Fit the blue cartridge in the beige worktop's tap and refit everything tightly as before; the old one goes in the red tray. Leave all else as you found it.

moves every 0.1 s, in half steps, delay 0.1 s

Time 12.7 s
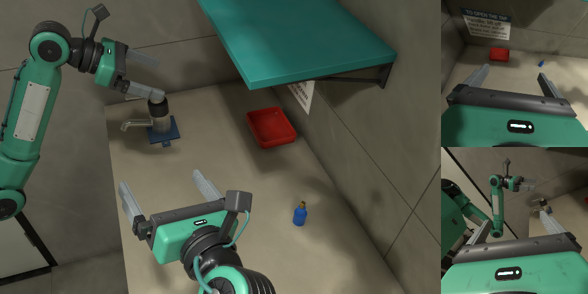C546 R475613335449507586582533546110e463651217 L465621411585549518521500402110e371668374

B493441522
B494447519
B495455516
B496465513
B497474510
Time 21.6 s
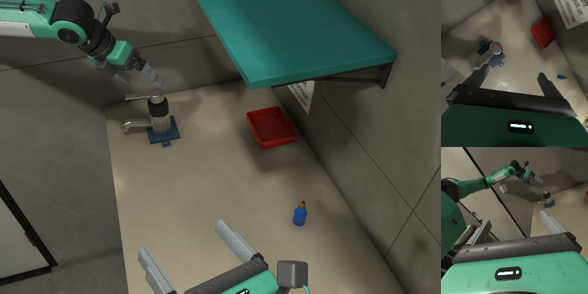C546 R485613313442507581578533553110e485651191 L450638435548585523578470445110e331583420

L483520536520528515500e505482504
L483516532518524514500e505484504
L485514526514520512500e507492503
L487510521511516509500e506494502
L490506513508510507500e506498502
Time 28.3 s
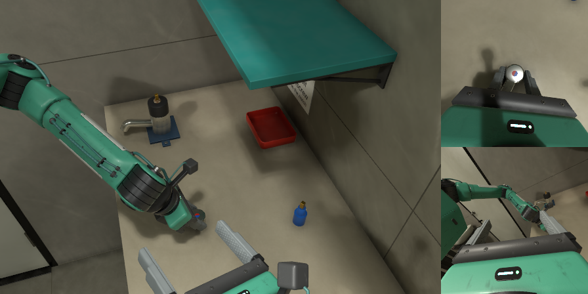C546 R485613313442507581578533553110e485651191 L482694373544587524546501411043e385621412

L500500500
L496492498
L487476495
L479458489500500500481
L471444486
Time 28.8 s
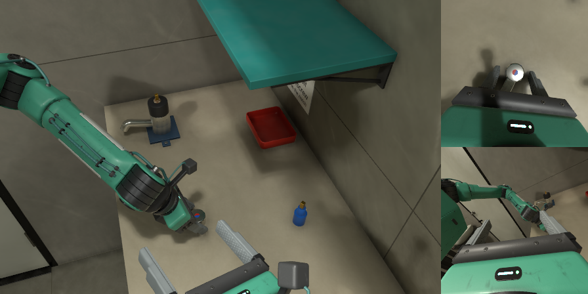C546 R485613313442507581578533553110e485651191 L481692373544587524546501411064e384620413

L481440484
L499446487
L531454489500504500500
L562456491500508500500
L585460494500510500500
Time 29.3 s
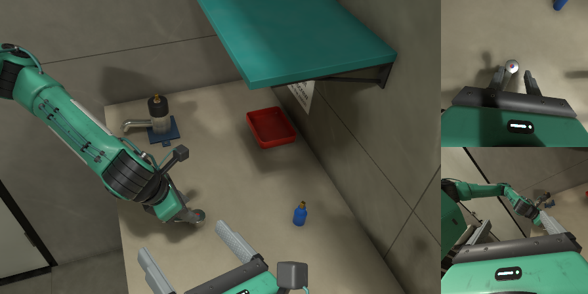C546 R485613313442507581578533553110e485651191 L480679370545586523545501411045e385616415

L602462494500512500500
L607468496500514500500
L609472497500514500500
L608478499500512500500
L610484500500512500500
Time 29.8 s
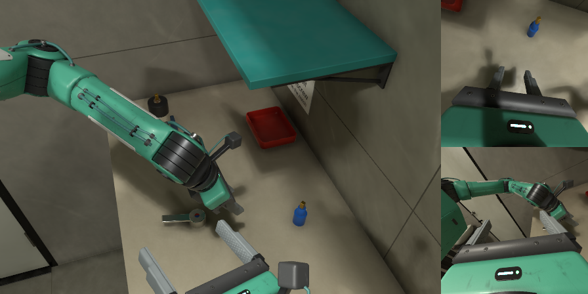C546 R485613313442507581578533553110e485651191 L507670369546587518535501406045e405611411

L606492500500512500500
L597500501501512498500
L579510502501510498500
L557518504
L531518504
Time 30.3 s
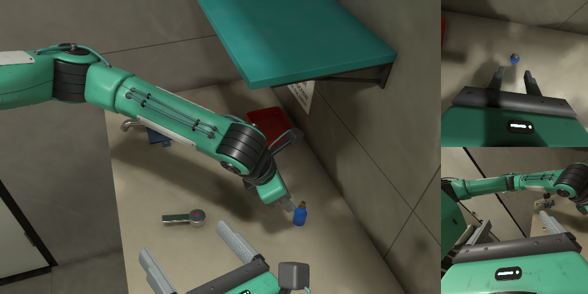C546 R485613313442507581578533553110e485651191 L532669370548587513526501403045e423609401

L510510502
hold
hold
hold
hold
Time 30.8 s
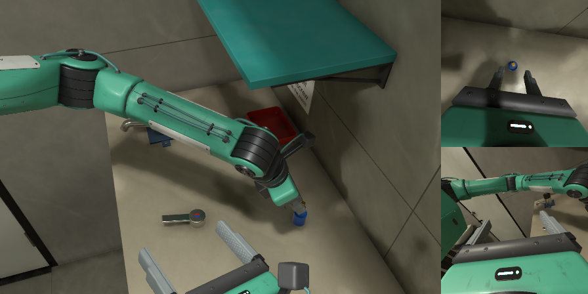C546 R485613313442507581578533553110e485651191 L538672370548587513524501403045e426609399

hold
L497500503
hold
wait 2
L503514503498502499500
L510532508
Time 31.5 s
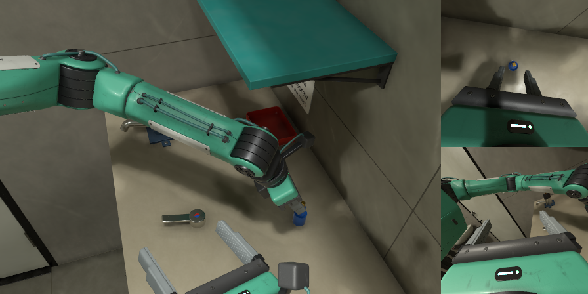C546 R485613313442507581578533553110e485651191 L538672371548587513525501403045e426610399

L516544509
L519542506
L516534504
L512524503
hold
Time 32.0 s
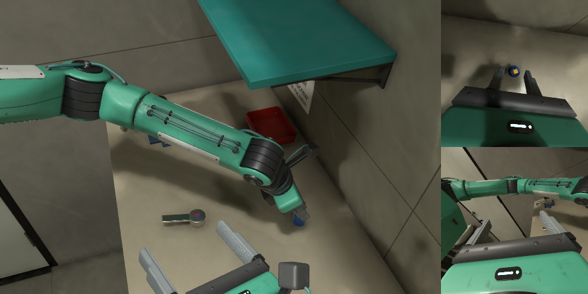C546 R485613313442507581578533553110e485651191 L542682372548587512524500403045e429613394

hold
hold
L497498501500500500460
L498498499500500500460
L498498499500500500460
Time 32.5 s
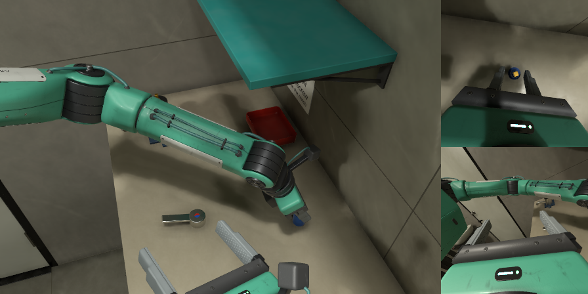C546 R485613313442507581578533553110e485651191 L543684373548587512524500403032e430614393

L498498499500500500479
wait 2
L498494499
L498488499
L497482501
L495478502
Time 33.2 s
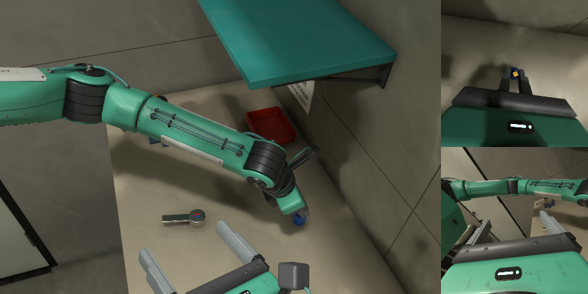C546 R485613313442507581578533553110e485651191 L543684373548587512524500403017e430614393

L486472507498498499500
L475464518500496500500
L459464533500492500500
L444470542500488500500
L428480555500482500500
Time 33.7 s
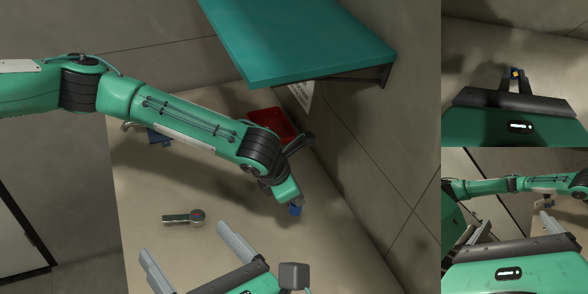C546 R485613313442507581578533553110e485651191 L539676376548587513527500404017e425611399

L418486564499480502500
L411492570499478502500
L408498571500478500500
L409506569500478500500
L418510564500480500500
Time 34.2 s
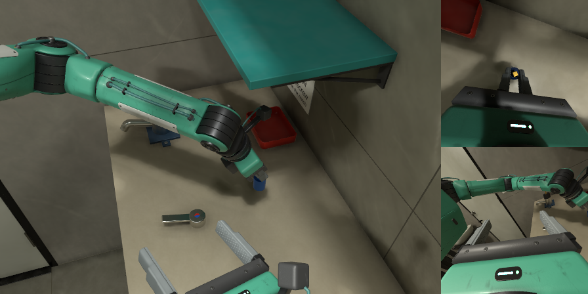C546 R485613313442507581578533553110e485651191 L520673391545587520542500409017e406609411

L425518556500482500500
L437524548501486498500
L453530535501490498500
L469534522
L483530510502498501500
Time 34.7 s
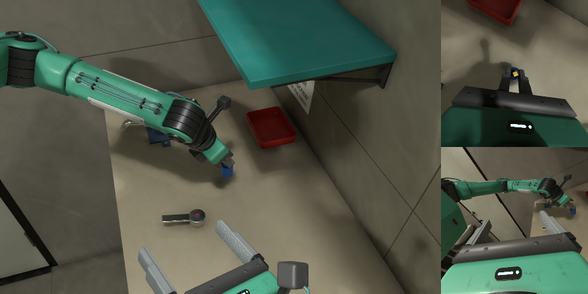C546 R485613313442507581578533553110e485651191 L501678406542587527556499417017e390610417

L495522502
L501512498
L499508497
hold
hold
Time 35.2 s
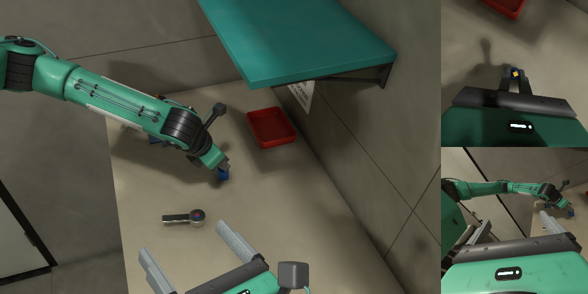C546 R485613313442507581578533553110e485651191 L498684408541587529557500418017e389612416

hold
L496504498497500501528
hold
hold
hold
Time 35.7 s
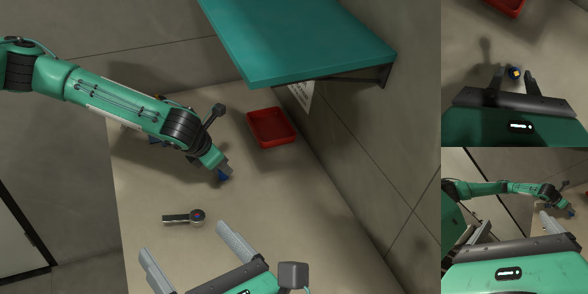C546 R485613313442507581578533553110e485651191 L498685408541587528557499418045e388612416

L497494497
L492480493
L483464489
L473444482
L465430479500498500500
